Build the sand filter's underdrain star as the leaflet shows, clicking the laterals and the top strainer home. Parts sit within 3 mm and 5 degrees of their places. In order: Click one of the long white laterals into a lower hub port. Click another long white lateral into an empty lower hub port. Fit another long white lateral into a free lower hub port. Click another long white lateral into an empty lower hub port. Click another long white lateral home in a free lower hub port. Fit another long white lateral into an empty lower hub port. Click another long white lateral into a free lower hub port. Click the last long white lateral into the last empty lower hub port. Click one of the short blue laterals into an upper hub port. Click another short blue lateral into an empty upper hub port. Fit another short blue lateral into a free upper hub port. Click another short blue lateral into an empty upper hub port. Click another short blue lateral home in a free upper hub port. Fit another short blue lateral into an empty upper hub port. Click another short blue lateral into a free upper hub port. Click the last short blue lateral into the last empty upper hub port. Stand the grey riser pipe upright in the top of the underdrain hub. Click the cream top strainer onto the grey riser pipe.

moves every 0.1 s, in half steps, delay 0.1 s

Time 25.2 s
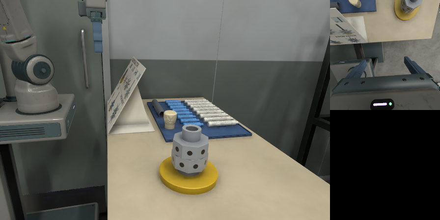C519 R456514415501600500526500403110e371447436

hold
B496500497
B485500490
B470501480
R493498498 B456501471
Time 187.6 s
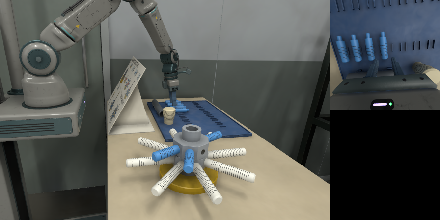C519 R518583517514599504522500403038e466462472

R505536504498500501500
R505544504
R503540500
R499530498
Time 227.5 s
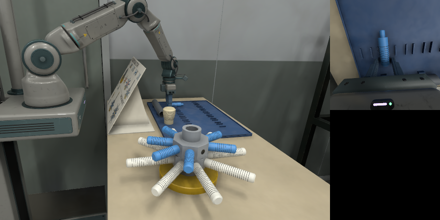C519 R513594541504600500522500402038e470478488

R499498498500500500463
hold
hold
hold
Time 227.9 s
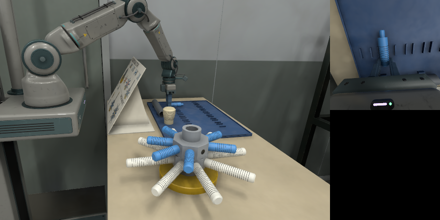C519 R513594541504600500522500402023e470478488

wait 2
R500482500
R502464496500498500500
R504458482500494500500
R508464460501486502500
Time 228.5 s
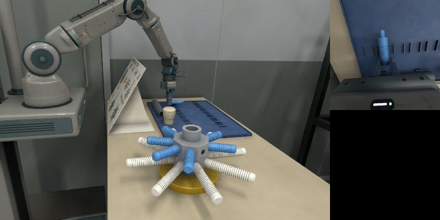C519 R513590540504600501523500403023e470476487

R515462429501478502500
R521460400500472500500e506460416
R524460383500470500500
R525462378501470502500
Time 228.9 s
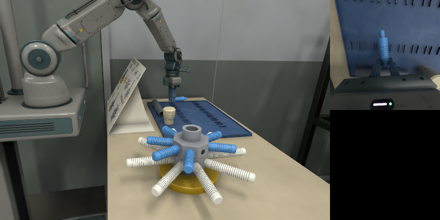C519 R517582524504600501539500408023e470468474

R525464378501468502500
R525466378500468500500
R525468378500468500500
R526470377498468501500
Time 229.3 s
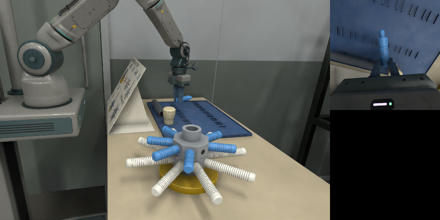C519 R523574497504600502559500419023e469461454

R525472375500468500500
R525472375500468500500e485492412
R525472375500468500500
R525474375500468500500
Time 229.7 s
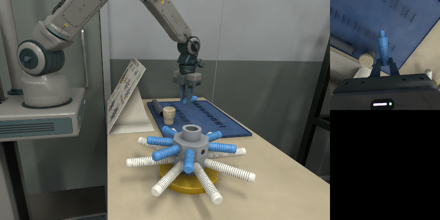C519 R528568474503600503575500434023e466457436

R525476375500468500500
R525478375500468500500
R525478375500468500500
R525480375500466500500
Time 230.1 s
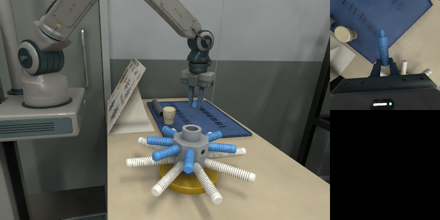C519 R535563444502600503590500456023e463458419

R524480373500466500500e486526431
R524482373502466499500
R524484371500466497500
R524486373499466498500
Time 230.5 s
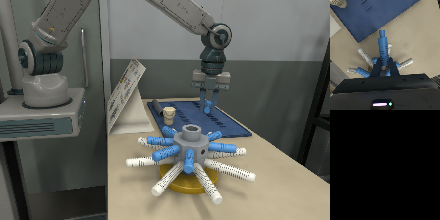C519 R540558416501600504598500479023e460464405

R524488373500466500500
R523492372500464500500
R520502371499462498500
R517512374499460498500
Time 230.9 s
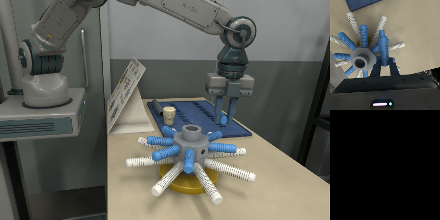C519 R545556392500600504600500502023e461473394

R514532381499458498500
R510550391499456498500
R500562418499454498500
R493562446499456498500
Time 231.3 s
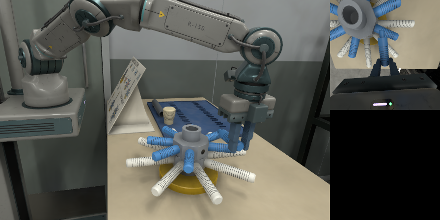C519 R548564364499600504593500536023e465489386

R487550475499464498500
R486534495500472500500e485512483
R487516509500484500500e487500485
R491508514500494500500
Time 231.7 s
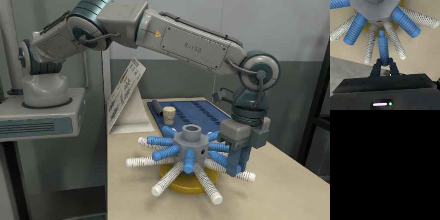C519 R546573359498600503582500558023e464497382

R494502509500498500500
hold
R500500503
hold
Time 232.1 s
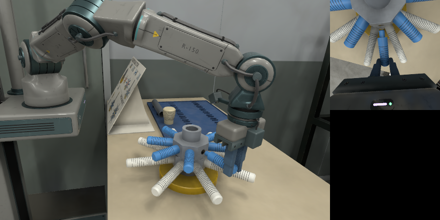C519 R545574361498600503581500559023e463496381

hold
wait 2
R498500501
R494502505
R492502506499500498500
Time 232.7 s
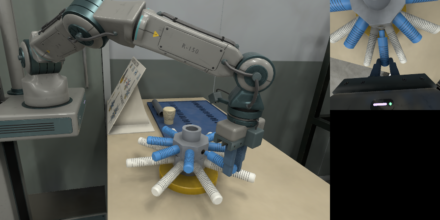C519 R545574361498600503581500559023e463495381

R493500508
R493498510
R493500510
R493500510
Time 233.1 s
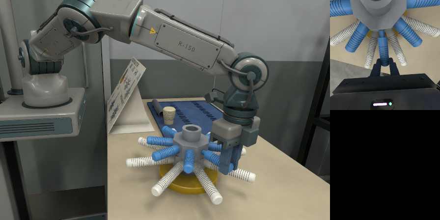C519 R543574363499600502581499559023e461493380

R493500510
R493498510
R493500510
R494500509
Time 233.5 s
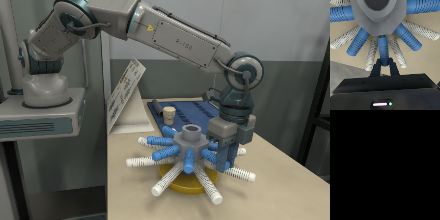C519 R542574365499600502581499559023e459491380

R494500509
R491500511
R489500515
R486500518
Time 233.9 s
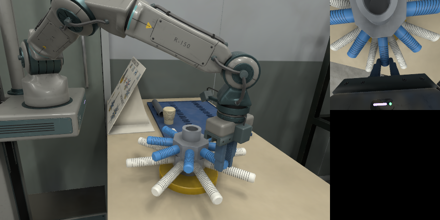C519 R541574366500600502581499558023e458489380

R497498502500500500500
R497498502501500502500
hold
hold
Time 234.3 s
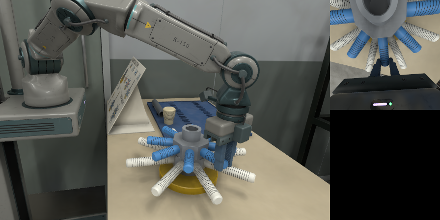C519 R541574366500600501581499559023e458489380

R498498504
R497498502
R497500502502500503500
R500500500
R500500497
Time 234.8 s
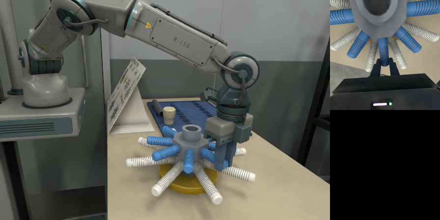C519 R541574366500600502581499559023e458489380

R502500496
hold
hold
R500500500
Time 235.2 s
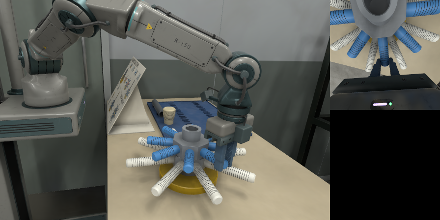C519 R541574366499600502581499559023e459490380

hold
hold
hold
R502500499500500500515
hold
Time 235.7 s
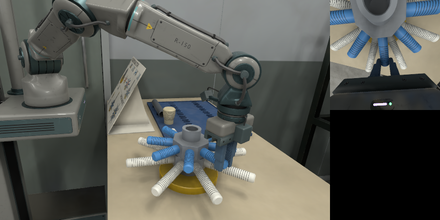C519 R541574366499600502581499559023e459489380

hold
hold
R500494500
R500474500
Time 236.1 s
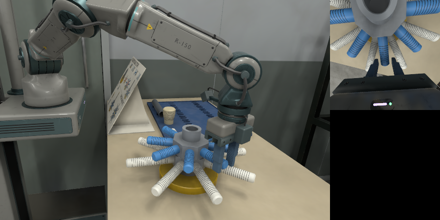C519 R541574366499600502581499559038e459490380

R501454502
R499446513501502502500
R496448532504504505500
R493444565505506506500
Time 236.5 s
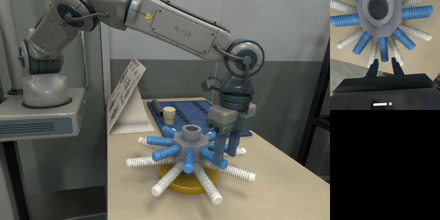C519 R541567367499600503581499558038e458486381

R488440593505508506500
R484444611505508506500
R482454617506510508500
R477468621507510510500e492458530
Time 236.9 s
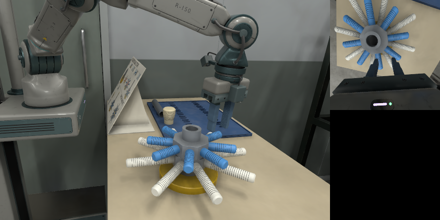C519 R539556381495600506584501554038e456475387

R474480623506510508500e494464529
R470492621508510507500
R468502622509510509507
R469508624509510509500
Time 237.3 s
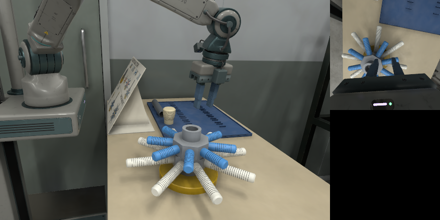C519 R532550411490599511588504547038e455466394

R468512622508510507500
R465514622508510507500
R465516622508510507500
R468518622509508506500e517498527
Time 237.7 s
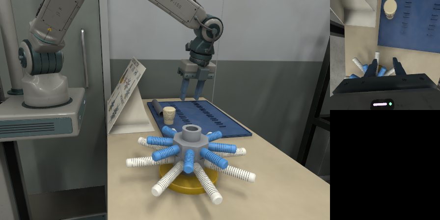C519 R526552433486598516591506542045e456461402

R468520622509508506500
R466522619509510506500
R467522621508510507500
R467524621506508505500
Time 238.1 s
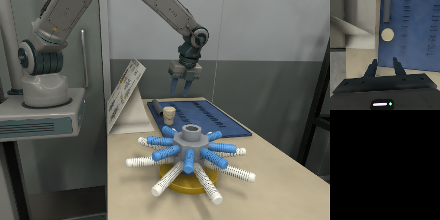C519 R517557463483595524593508535045e460461409

R467526621508508504500
R467526618508508504500
R467528618508508504500
R467532618508508504500
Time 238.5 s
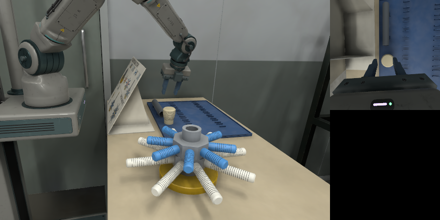C519 R510563489481593530595510530045e466462419

R469532617508508504500
R468532615507506502500
R469534607507506502500
R475534591505506504500
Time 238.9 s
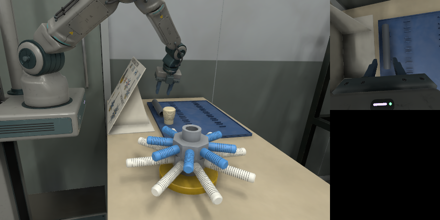C519 R502570514480591536596512525045e473466432

R482534567504506502500
R489532543503504500500
R492530523503502500500
R498526507
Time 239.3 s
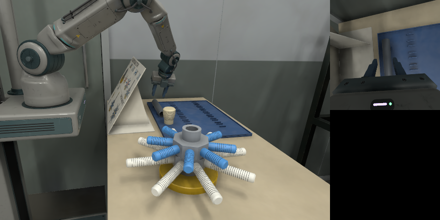C519 R498577529479590539597513522045e478472443

R500522500
R500512500
hold
hold
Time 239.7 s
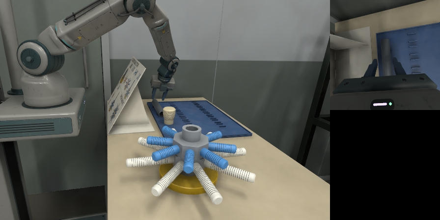C519 R497581530479589540597513522045e480475444

hold
hold
R498518501
R497538502500498497500
R498546501
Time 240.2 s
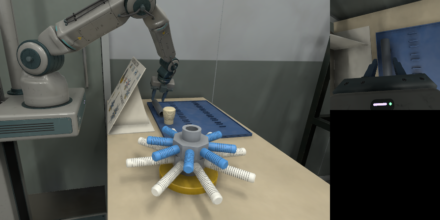C519 R497584531479589540597513522045e480475444

R500540500
R500530500
R500522497500502500460
R500512497500502500460
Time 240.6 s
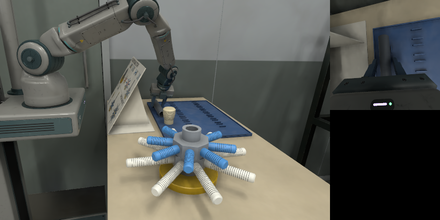C519 R497592531480589540597512523042e483480446

R499504498500500500468
hold
R499500498
R500476497497500500500
R501448492492502499500
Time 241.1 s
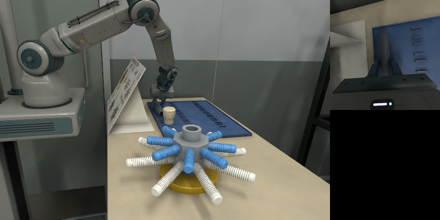C519 R497592531480589540597512522032e484481446

R506422474478506497500e453422517
R508412450465510493500e436406524
R514414421460512492500e428406520
R516420399458512493500
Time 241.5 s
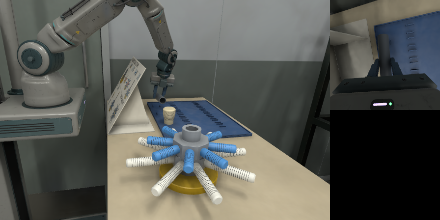C519 R498576523486596525598511515032e474466449

R519430384462512496500
R520438379463510497500
R521446373463510497500
R522450370463508497500
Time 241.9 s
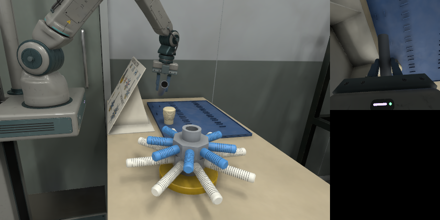C519 R503561499491600499600509503032e461452449

R522454370463508497500
R523456369464508499500
R525458368463508500500
R524460366463508500500
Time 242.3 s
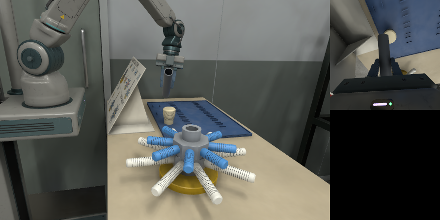C519 R508552471492596474600507495032e453446447

R522462367464508502500
R524464366466508500500e501502482
R524466366464508502500
R522468365462508503500
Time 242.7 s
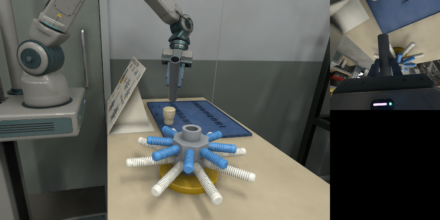C519 R513544443490587451599504487032e452445444

R522468367464506504500
R522470367464506504500
R524474366464508504500
R523478369462508506500
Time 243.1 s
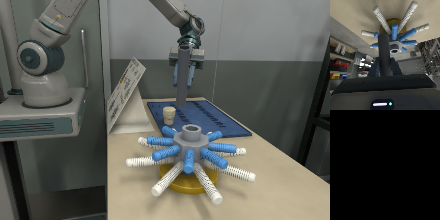C519 R519537415485571431598502480032e455447441

R520484381463506507500
R516490399466504508500e539536482
R511502427472504506500
R507512455478504504500
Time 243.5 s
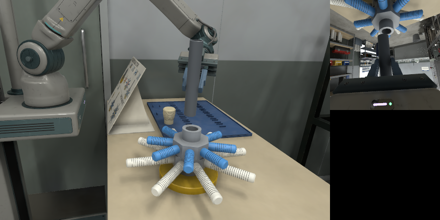C519 R523534392478551417597500475032e463454438

R504518482
R502518496
R500514500
R500508500
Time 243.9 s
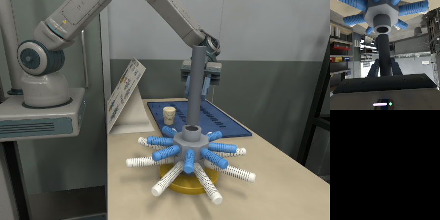C519 R524537388476544413596499473032e468459437

hold
hold
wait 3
R500502503
R501504504
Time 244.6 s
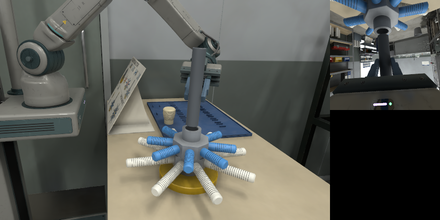C519 R524538388477544414596500474032e468459437

R501506509497500500500
R502508506
R500510503
R500512500
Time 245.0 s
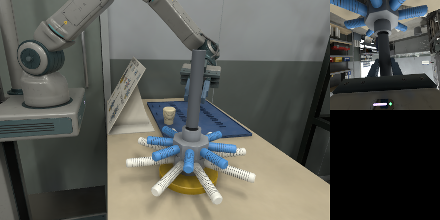C519 R524540389477543413596499473032e469460438

R500512500
R500510500
R500510500
R500510500
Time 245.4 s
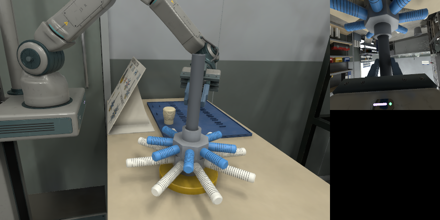C519 R524542389477543413596499474032e470461438

R500510500
R500512500
R500512500
R500512500
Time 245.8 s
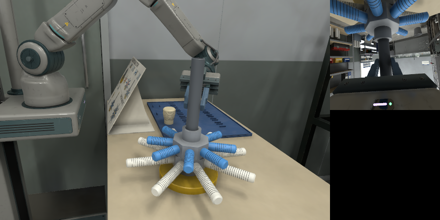C519 R524545389477543413596499474032e471462438

R500510500
R500510500
R500510500
R500512500
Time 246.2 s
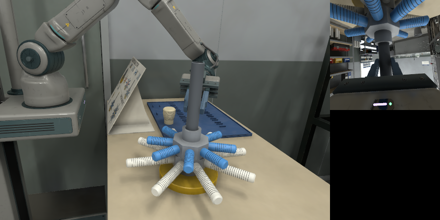C519 R524547389477543413596499474032e472464438

R500512500
R500512500
R500512500
R500500500
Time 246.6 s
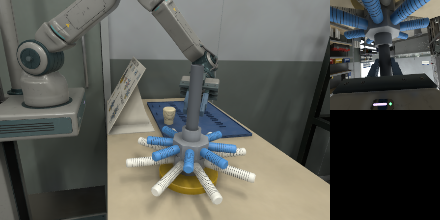C519 R524548389477543413596498473032e473465438

hold
hold
hold
hold
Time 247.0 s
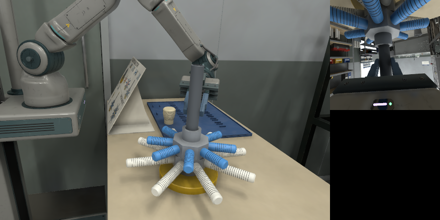C519 R524548389477543413596499474032e473465438

hold
R500500500500500500518
hold
hold
hold
